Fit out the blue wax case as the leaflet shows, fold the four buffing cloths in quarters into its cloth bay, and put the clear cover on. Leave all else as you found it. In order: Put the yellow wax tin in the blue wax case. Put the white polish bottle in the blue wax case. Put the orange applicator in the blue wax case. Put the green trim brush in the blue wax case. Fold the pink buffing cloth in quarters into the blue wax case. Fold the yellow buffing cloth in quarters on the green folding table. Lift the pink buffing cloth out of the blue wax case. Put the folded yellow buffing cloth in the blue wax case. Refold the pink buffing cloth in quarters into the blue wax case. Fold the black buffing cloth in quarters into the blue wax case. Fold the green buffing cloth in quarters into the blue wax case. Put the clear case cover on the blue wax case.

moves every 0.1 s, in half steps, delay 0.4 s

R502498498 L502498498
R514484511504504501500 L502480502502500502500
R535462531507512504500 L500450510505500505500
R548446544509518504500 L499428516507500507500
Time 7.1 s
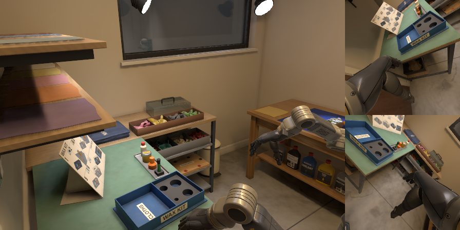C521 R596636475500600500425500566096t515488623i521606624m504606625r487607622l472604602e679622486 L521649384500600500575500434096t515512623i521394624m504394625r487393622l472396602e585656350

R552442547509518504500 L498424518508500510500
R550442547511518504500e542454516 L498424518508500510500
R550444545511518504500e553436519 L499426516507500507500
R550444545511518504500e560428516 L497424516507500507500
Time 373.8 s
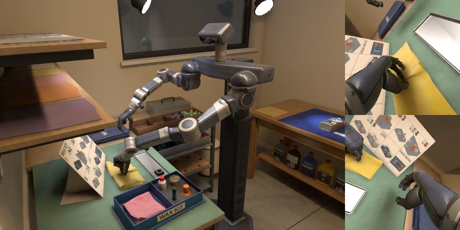C521 R421656601500600500410500456026t515526624i524568625m506567625r490540566l479539559e482587681 L428689534488599493553501415023t515471625i524419625m506447626r490460566l479461560e519616506

Lt501495500
Lt501494499
Lt501498499
Lt501492497i499504500m499505497r500500499l500500499
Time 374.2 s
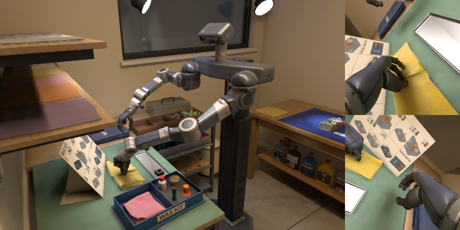C521 R421656601500600500410500456026t515526624i524568625m506567625r490540566l479539559e482587681 L428689534488599493553501415018t514468625i524419625m507451626r490460566l479461560e519616506

Lt502487496i499507500m499508496r500500497l500500497
Lt502483495i499509500m499509496
Lr500500497
Lr500500497l501499498
Ll501499498
Lt502484495m497509495r500500497l501499498
Lr500500497l500500498
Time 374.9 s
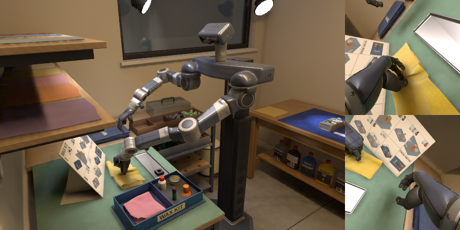C521 R421656602500600500410500456026t515526624i524568625m506567625r490540566l479539559e482587681 L428689534488599493553501415013t515465624i523423625m508452626r490460563l479461557e519616507

Ll500500498
Li500505499r500499498l500500498
Ll500499498
Lr499499499
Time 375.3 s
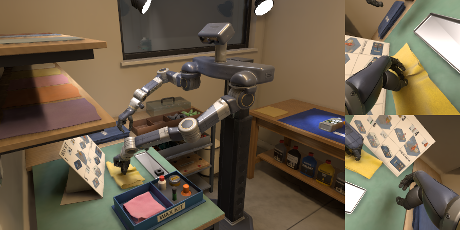C521 R421656602500600500410500456026t515526624i524568625m506567625r490540566l479539559e482587681 L428689534488599493553501415012t515464624i523424625m507451626r490460559l479459554e519616507

Lr499499499
Ll500499499
Lr500499499
Lr500499499
Lr500498499
hold
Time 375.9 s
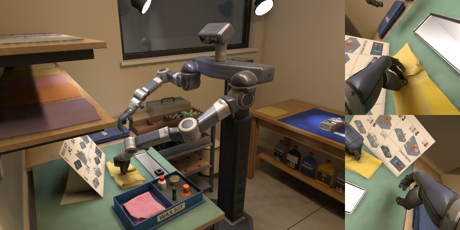C521 R421656602500600500410500456026t515526624i524568625m506567625r490540566l479539559e482587681 L428689534488599493553501415010t515464624i523426625m507451626r490458556l478458551e519616507

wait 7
Lt501487496i500502500m499507496
Lt500500499i500498500m500493499r500501502l501502502
Lt500518501i500493501m500476501r500502507l501502506
Lt500527500i500491500m500465500r500502506
Lt500529500i500491501m499469499l500501504
Lt500523498i501490500m499477497r500500502
Lt500516498m499486497r500500502l500500502
Li501492500m500495499r500500502l500500502
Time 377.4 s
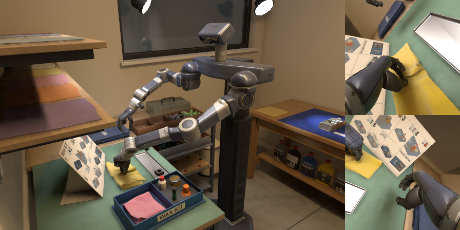C521 R421656601500600500410500456026t515526624i524568625m506567625r490540566l479539559e482587681 L428689534488599493553500415033t515475625i523423625m507432626r490459561l479460556e519616506

Lt500506500i501496501m500499501r500501503l500501502
Lt500488501i500504500m500507501r500501501
Lt501474500i499511499m500512500r500500498l501500498
Lt502463496i499516498m500517498
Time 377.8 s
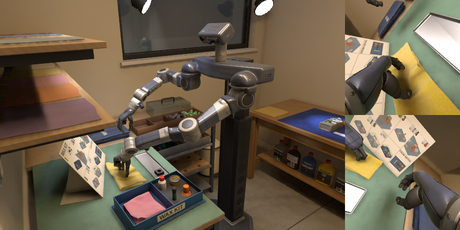C521 R421656601500600500410500456026t515526624i524568625m506567625r490540566l479539559e482587681 L428689534488599493553500415071t515499623i523418625m506409623r490459564l478460558e519616506

Li499516498m500513498r500500497
Lt501488498i500512499m500509500r500500497l501499497
Lt500501501i500508500m500505501
Lt499507502r500500497
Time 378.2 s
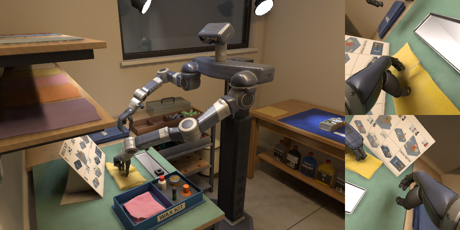C521 R421656602500600500410500456026t515526624i524568625m506567625r490540566l479539559e482587681 L428689534488599493553501415040t516477623i523425625m506421624r490459563l479461557e519616507

Lt499507502m500501501r500499497l500500498
Li501504500l500500498
Lt499504502i501503501l500499499
Lr500499501l500500501
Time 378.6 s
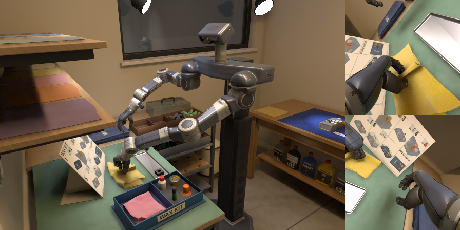C521 R421656602500600500410500456026t515526624i524568625m506567625r490540566l479539559e482587681 L428689535488599493553501415020t516467622i523434625m506430624r490459560l479460555e519616507

Lr500500502l500500502
Li500503499m500501500r500500503l500501503
Lr500501503
Lr500501503l500501502
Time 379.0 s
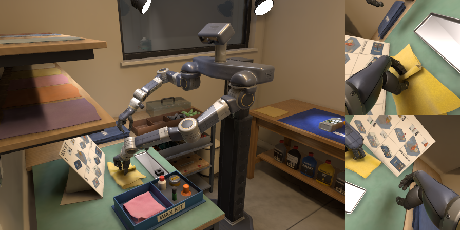C521 R421656602500600500410500456026t515526624i524568625m506567625r490540566l479539559e482587681 L428689535488599493553501415025t515473624i524435626m506430624r490459558l479459553e519616507

Lt500501500i500503500l500500502
Lm500500501r500500502
hold
Ll501500501
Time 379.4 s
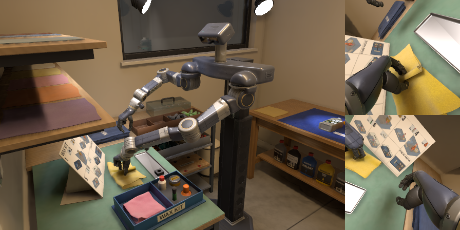C521 R421656602500600500410500456026t515526624i524568625m506567625r490540566l479539559e482587681 L428689535488599493553501415025t515473624i524436625m506431624r491460562l478461556e519616507

Lm500501500
Lr500500501
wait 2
L507504495498500498500t500501500i500502499m501500500
L507504495501500496500t500507501i501494501m501493501l500500501
L505504495501500494500t500517501i500482501m500484501r499500501
L505502497501500494500t500521500i500478500m500481500
L504502499501500496500t500518499i500476499m500484499
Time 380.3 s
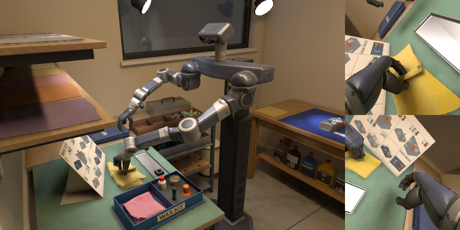C521 R421656602500600500410500456026t515526624i524568625m506567625r490540566l479539559e482587681 L428689534488599493553501415025t515474624i524436626m506431625r491459565l479460558e519616507

Lt500513499i500478498m500489499
Lt500509499i500482498m500492499
Li500487498
L505500503
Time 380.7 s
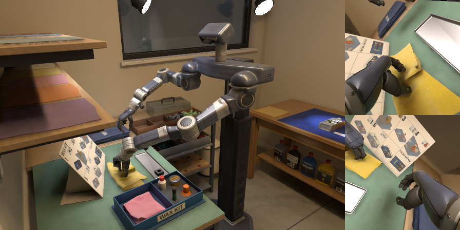C521 R422656601500600500410500456026t515526624i524568625m506567625r490540566l479539559e482587681 L428689533491599495553500415061t515492625i523420626m506413626r490459566l479460559e517615510

Lt500501500i500498500m500499500
Lt501493500i500506501m500504500
Lt501487501i500510502m500507501r500500497l500500497
Lt501485500i500511501m500508500
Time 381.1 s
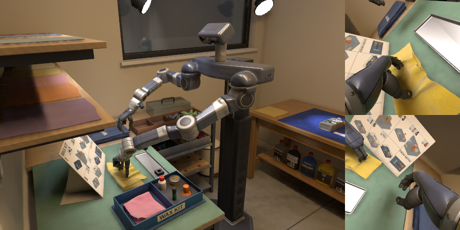C521 R421656601500600500410500456026t515526624i524568625m506567625r490540566l479539559e482587681 L428689534492600495553500415078t515499624i523405624m506407624r490459566l479460559e517615510

Lt500490500m500506500l501500497
Lt500496500i500507500r500500497l501499498
Li501506500m500503500l501499498
Lr500500497l500500498
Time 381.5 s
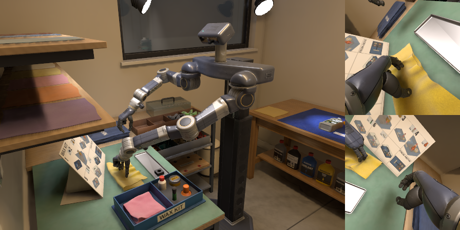C521 R421656602500600500410500456026t515526624i524568625m506567625r490540566l479539559e482587681 L428689534492600495553500415062t515489625i523411626m506413625r490459563l478460557e517615510

Lr500499499l500500499
Lt500501500r500499500
Lr500500502l500500502
hold
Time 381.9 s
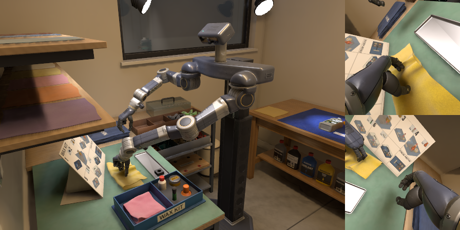C521 R421656602500600500410500456026t515526624i524568625m506567625r490540566l479539559e482587681 L428689534491600495553500415054t515485625i524416625m506417625r490459560l479460554e517615510

Lr500500503l501501502
Lt500501500r500500502l501501502
Lr500500502
hold
Rt500502500i500497500m500497500 Lt500499500i500504500m500501500r500500501l500500501
R504502493500498500500t500504500i500495500m500495500 L507492497500498500500t500490499i499508500m500506500r500500499l500499500
R503506482500494500500m500495500 L507480495500494500500t501478496i499514499m500512498r500500498l500499498
R503512472500488500500t500503500i500496500 L509468496500490500500t502468491i499519497m500517496r500500497
R505516466500484500500t500501500i500499500m500499500 L511460496500486500500t502472491i499517496m499516496r500500497l501500498e518486449
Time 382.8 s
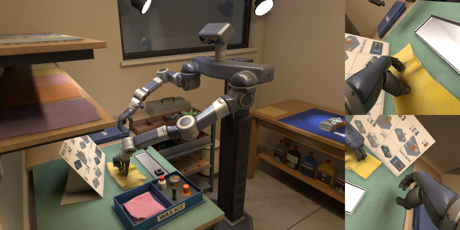C521 R421656601500600500410500456026t515526624i524568625m506567625r490540566l479539559e482587681 L428689534491600495553500415054t515486625i524416626m506417625r490459564l479461558e517615510

R505518462500484500500t500504499i500498499m500497499r500500499 L515466497502480500500t499510503i501499501m500498502r500500504l500501503e518486449
R506518460500484500500t500501500i500499500m500499500r500499500 L517480495502478500500t498514507i501498503m500501504
R506518460500482500500t500503499i500498499m500498499r500499500 L520494494502478498500t498513506m501499503r500500504
R505518462500482502500t501508498i499495499m500496498r500500498l500500498e473508472 L520498494502476498500t499501502i500504500
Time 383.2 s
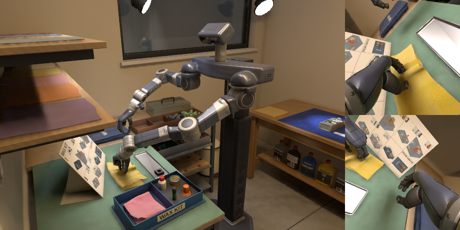C521 R421658597500600500413500450017t515530624i524562625m506562625r490540566l479539559e478588679 L429685534492600494558500418012t517460619i523434624m506432622r490459562l479460556e520614501

R506514471500488502500t500499500i500501500m499500500r500501500l501500500 L515498497502482498500i500505499m500505500
Rt500503500i500499500m500499500r500501499l501500500 L509498498t501492498i500505499m500504499
R502498498500498500500t500507498i500497499m500497499r500500497l500500498 L504498499t502481494i499510498m499509497r500500497l501500498
Rr500500497l500500497 Lt500499500i500499500m500501500r500501500l501500500
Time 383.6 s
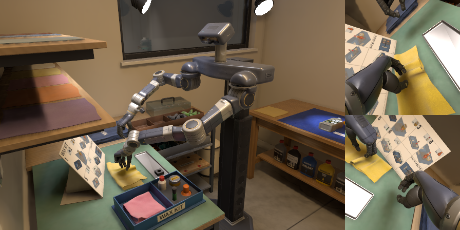C521 R422663589500600500421500439012t515533623i524560625m506560625r490540566l479539559e473590674 L432681533493600495571501429020t515469624i524434626m506434625r490460566l478461559e525612492

Rt499495502i500503501m500503501r500500502l500500501 Lt500496499i500501499m500503499r500500499l501500499
Rr500500502l500500502 Lt499511503i501496501m500497502r500500502l500500501
R503500495500498500500m500505502r500500502 L504498499500498500500l500500501
R505506487500494500500t500497501r500500501l500500501 L509498498500492500500
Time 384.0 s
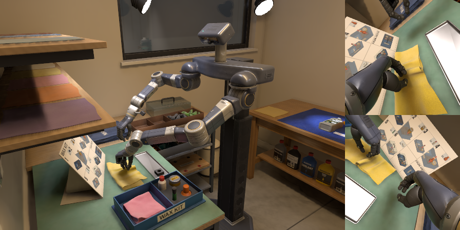C521 R422664586500600500423500436003t516539622i523557624m506557623r490540563l479539557e472591673 L433681532494600495574501433001t516457621i523442624m506441623r490460564l479461558e525612491

R505512476500490500500 L513498494502486500500
R505516466500486500500 L518498493504480499500
R506518460500484500500 L520498492502476498500
R508520459500484500500 L520498492502474498500
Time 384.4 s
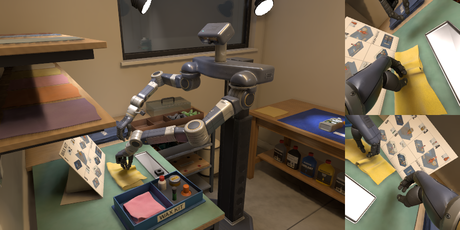C521 R422664585500600500424500435013t514533625i523561625m506561625r490540565l478539559e471591672 L433681532495600495575501434012t515466624i524439625m506439625r490460566l479461559e526612490

R508520461500484502500 L520496492502474498500
R505520462500482502500e476506467 L522496492502476498500e507484483
R506522460500482500500 L522498494504476499500e507484485
R506524460500484500500 L520498494504476499500
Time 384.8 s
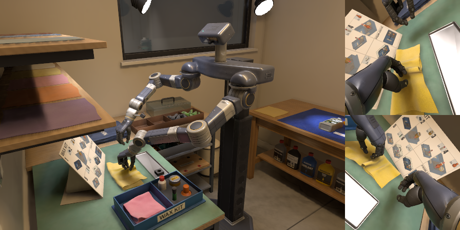C521 R423668578500600500431500427014t515532625i523561625m506561625r490540566l479539559e467594667 L437681531496600496585501447014t515467624i524439625m506438625r490460566l479461560e529610485

R507528463500488500500 L520498492502476498500
R506530469 L520498492503474496500
R505534473 L520502494503476496500
R504538478 L520514494502480498500
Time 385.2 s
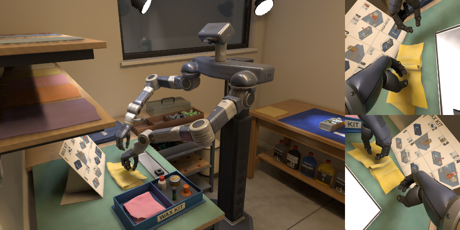C521 R424673570500600500442500419014t515532625i523561625m506561625r490540566l479539559e462595660 L441681529498600498593501463014t515467624i524439625m506438625r490460566l479461560e531607482

R503534484 L518524491502486500500
R504526493 L513524494
R502516498 L509518496
hold
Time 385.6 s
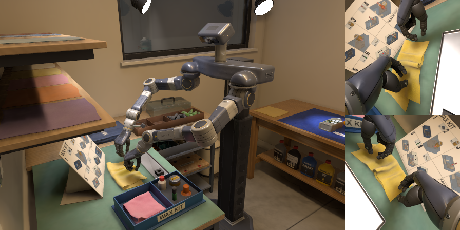C521 R424681563500600500445501417014t515532625i523561625m506561625r490540566l479539559e460602654 L444681528500600499598500481014t515467624i524439625m506438625r490460566l479461560e533608480

hold
hold
R504502499 L502502500
R504506499e495498493 L502504500
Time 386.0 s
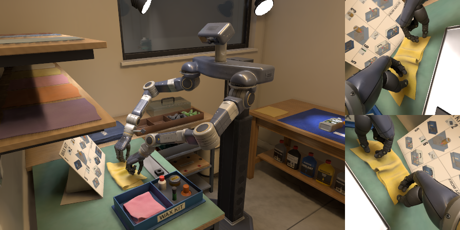C521 R424686561500600500445500417014t515532625i523561625m506561625r490540566l479539559e460605653 L446686527499600500599501485014t515467624i524439625m506438625r490460566l479461560e535611480

R502508500 L504506501e493496503
R502506500 L504506501e493496503
R504508499 L502504500500500500500e497502504
R502508498 L502504500
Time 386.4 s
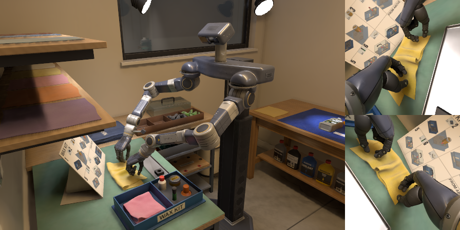C521 R425687561500600500445500417014t515532625i523561625m506561625r490540566l479539559e460605652 L446687527500600500599500485014t515467624i524439625m506438625r490460566l479461560e535611480

L502502500
hold
hold
Ri501500500
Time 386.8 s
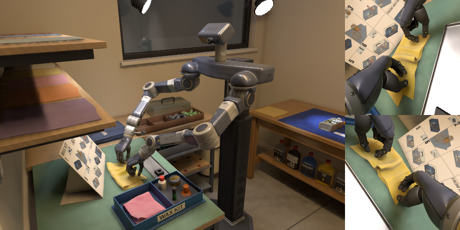C521 R424689561500600500445500417014t515532625i523561625m506561625r490540566l479539559e460606652 L446688527500600500599500485014t515467624i524439625m506438625r490460566l479461560e534611480

Rt501501499
L502500498
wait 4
Ri499501501
Rm500501501
Rt500500501
hold
R502500500 L502500500
Rm500501500 L502502500
R502502500i501501500
R502504500t500499500 L504502501
Ri501501499 L504502499
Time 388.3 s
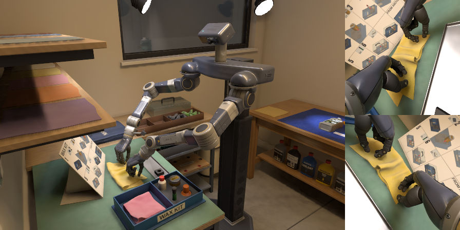C521 R424689561500600500445500417014t515533625i523561626m506561626r490540566l479539559e460606652 L446689527500600500599500485014t515467624i524439625m506438625r490460566l479461560e534612481

L504502493
L504500489m500501500
L507500487
Rt500499500 L507500487t500501500
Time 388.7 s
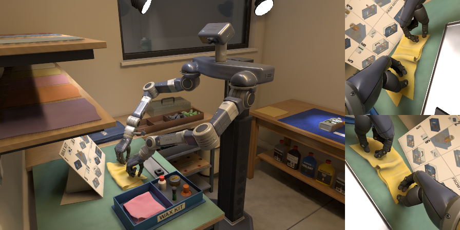C521 R424689561500600500445500417013t515533625i524561626m506561625r490540566l479539559e460606652 L446689527500600500599500485014t515467624i524438625m506438625r490460566l479461560e534612481

Ri500500501 L504500489t500501501m501500500
L504500489i499501501
L504500489
L506500489t499501500
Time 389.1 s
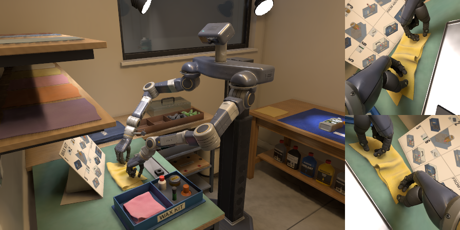C521 R424689561500600500445500417014t515533625i524562625m506561625r490540566l479539559e460606652 L447689525500600500599500485014t515467624i524438625m506439625r490460566l479461560e536612479

Ri499500500 L506502489
Rt499499500 L504502489m499500500
L504500489i500500499
L504500489t499501500
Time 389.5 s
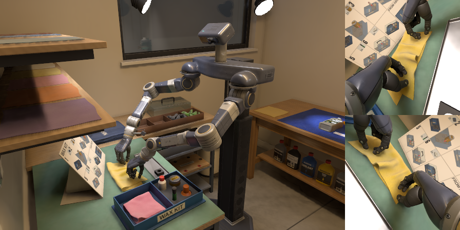C521 R424689561500600500445500417014t515533624i524561626m506561625r490540566l479539559e460606652 L447689523500600500599500485014t516467625i523439626m507439625r490460566l479461560e537612478

Rt500498500
Ri500501500 Lt499501500
hold
Rt500499500i501501500m500502501 Li501500500
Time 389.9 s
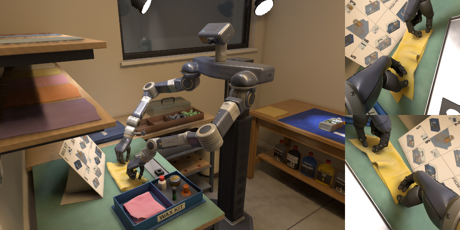C521 R424689561500600500445500417014t515532624i523561626m506561625r490540566l479539559e460606652 L448689520500600500599500485014t515468625i523439626m506439625r490460566l479461560e538612477

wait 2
Rt500501500i500499500m500499500
Rt500505499i499497499m500497499r500500498l500500499
Rt501507498i499496499m500496498r500500497l501500497
Rm500497499 L502500498
Rt500503500i500498500r500500497 L503500496500504500500
Rt500500501r500500497l500500498 L504500493500506500500i499500500
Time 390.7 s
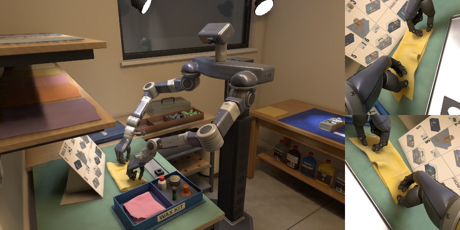C521 R424689561500600500445500417013t515533624i524561625m506561625r490540565l478539559e460606652 L448689520500600500599500485014t515468624i524439625m506439625r490460566l479461560e538612477

Rt500499501i500499500l500500498 L502500490500506500500m501500500
Rr500501498l500501498 L502500492500506500500
Rt499498500 L502500492500508500500e496492499
Rm500500501r500501501l500500501 L502500492500508500500t499500500
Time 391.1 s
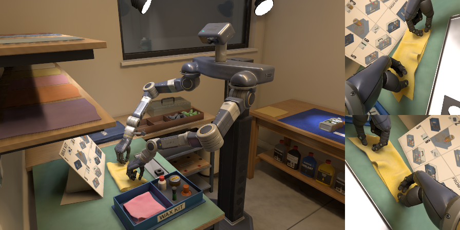C521 R424689561500600500445500417005t516538623i523558625m506558624r490540561l479539556e460606652 L448689519500600500598500482014t515468624i524439625m506439625r490460566l479461560e538611477

Rt499497501r500500502 L502500492500506500500
Ri501500500r500500503l500499502 L504500493500506500500m499500500
Rm500501500l500500502 L502500492500508500500
Rr500500502 L502500492500508500500
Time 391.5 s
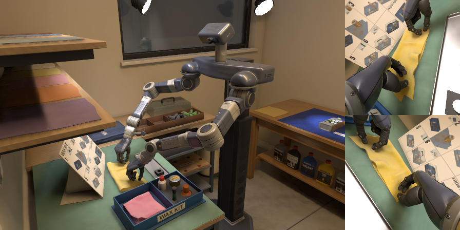C521 R424689561500600500445500417006t516537623i523558625m506558625r490541561l479540555e460606652 L448689517500600500597500477014t515468624i523439625m507439625r490460566l479461560e538610476

Rl501500502 L501500494500506502500i501499501
L503500495500504502500
Rm500500501r500500501 L503500496500504500500
hold
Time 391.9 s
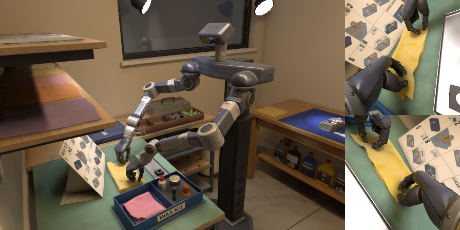C521 R424689561500600500445500417007t515536624i524558625m506558625r490541563l478540557e460606652 L448689516500600500596500472014t515468624i523439625m506439625r490460566l479461560e539610476

Lm500500501
hold
Li499500499
hold
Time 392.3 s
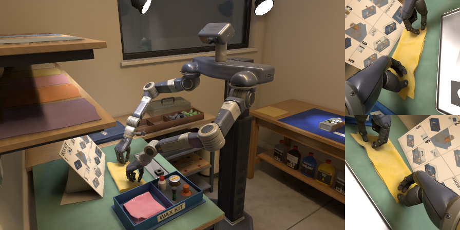C521 R424689561500600500445500417007t515536624i524558625m506558625r491541564l479539558e460606652 L448689515500600500595500469014t515468624i524438626m506439625r490460566l479461560e539610476

hold
Li500501500
hold
R504500501 L502498498m500500499
R504492501 L502490498t500501500
R504484501 L502482498
R504472499 L502470500t501500500
R502468498t500499501i499502501m500502500r500500502l500500501 L504468503e497478493
R502478498t500497501i499503501m500503500 L504480503t500499500e495482497
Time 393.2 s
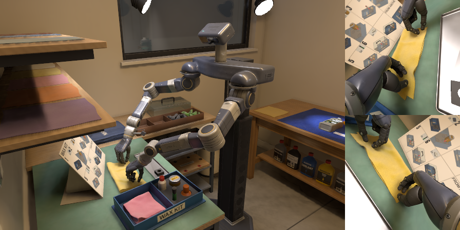C521 R424689562500600500445500417008t515536624i524558625m506558625r491541564l479539558e460605652 L448689515500600500595500469014t515468624i524439625m506439625r490460566l479461560e539610475

R502492500t500498500 Le496496501
Ri500501500
hold
R504496503t500495500i500505500m500505500 L502498502t500506500i500494500m500494500
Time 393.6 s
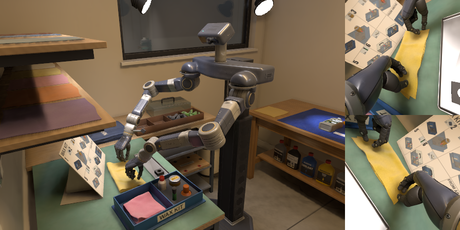C521 R424684561500600500445500417011t515534625i523560626m506560625r491541566l479539559e460603653 L448683515500600500595500470014t515468624i524439625m506439625r490460566l479461560e539606474

R502486511500504500500t500487500i500513500m500513500 L499492506500506500500t500515500i500485500m500485500
R502474521500510500500t500482500i500517500m500517500 L494488509500510500500t500518500i500482500m500482500
R500460531500514502500t500486500 L490484510500514500500
R501452537500518500500 L487482512500516500500
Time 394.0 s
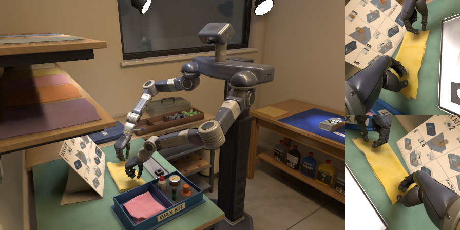C521 R424684561500600500445500417014t515533624i523561626m506561625r491541566l479539559e460602653 L448683515500600500595500469014t515468624i524439625m506439625r490460566l479461560e539606474

R500450541500518500500e516474534 L487480516500520500500i500498500
R500450541500518500500e516468534 L486480518500520500500
R502452539500518500500 L484480517500520500500
R502454539500518500500 L485480515500520502500
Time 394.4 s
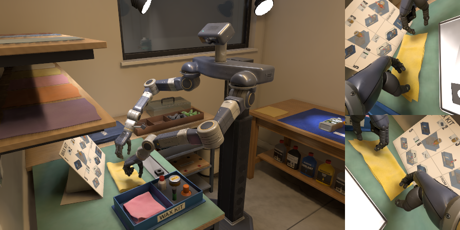C521 R424676568500600500437500423049t515515625i523578626m506579625r491541566l479539559e463600660 L445680517500600500592500460050t515486624i524421625m506420625r490460566l479461560e537607476

R504456544500518500500 L487482516500520502500
R505460546502520498500 L487484514500520500500
R509460549502522498500 L485486515502522500500
R510462553500522500500 L485488513502522502500
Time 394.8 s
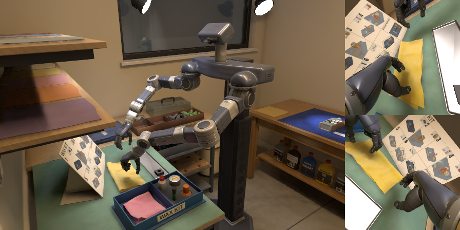C521 R424667576500600500428499431050t515514624i523579626m506579625r491541566l479539559e468594667 L442677521500600500585500448052t515487624i524420625m506420625r490460566l479461560e533607479

R510464553500522500500e533480531 L487490514500520502500
R510466551500522500500e529474526 L487492514500520502500
R508466551500522500500 L487494514502520502500
R510466551500522500500 L486496511502520500500
